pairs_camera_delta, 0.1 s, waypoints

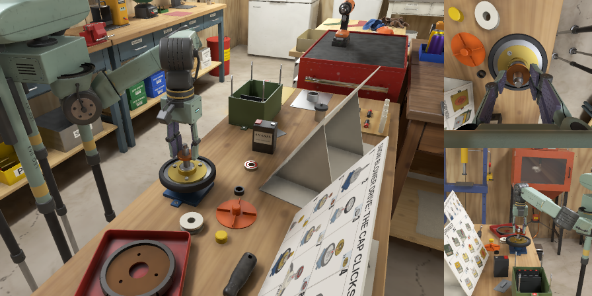R -94 6 825, 1 85 53, -90 -22 38, 43. Base. Camera 570, -2 -85 -53

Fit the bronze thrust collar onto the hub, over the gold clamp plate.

position x=+0 y=+6 z=+4 rotation rx=-0.4 ry=-0.2 rz=-0.5 grip=-10 | base forward=+0 left=+0 turn_left=+0.0
